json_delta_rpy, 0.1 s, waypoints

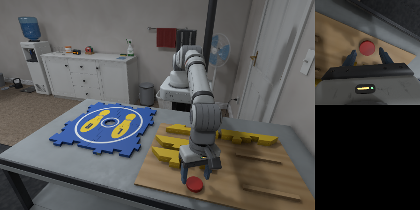R 793 164 50, 0 -1 -100, 48 -87 1, 68. Base. Camera 1198 147 502, -86 -24 -45, -27 96 0

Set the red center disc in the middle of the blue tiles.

{"arm": {"position": {"x": -1.7, "y": 0.2, "z": -17.4}, "rotation": {"roll": 0.0, "pitch": 0.1, "yaw": -0.2}}, "base": {"forward": -0.1, "left": 0.0, "turn_left": 0.0}}
